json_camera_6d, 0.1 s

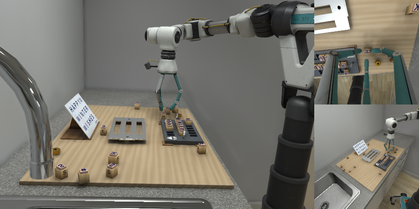R 33 11 1149, -6 97 24, 55 -17 82, 37, tips 0 -25 199, 22 12 199, -21 12 199. Base. Camera 360, 5 -97 -25
{"arm": {"position": [0.033, 0.011, 1.149], "rotation": [-0.835, -0.179, 0.521, 0.548, -0.173, 0.818], "gripper": 0.037, "thumb": [0.000, -0.025, 0.199], "index": [0.022, 0.012, 0.199], "middle": [-0.021, 0.012, 0.199]}, "base": [0.000, 0.000, 0.000]}

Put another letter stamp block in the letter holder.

{"arm": {"position": [0.032, 0.012, 1.151], "rotation": [-0.832, -0.183, 0.524, 0.552, -0.174, 0.815], "gripper": 0.037, "thumb": [0.000, -0.024, 0.199], "index": [0.022, 0.013, 0.199], "middle": [-0.021, 0.013, 0.199]}, "base": [0.000, 0.000, 0.000]}
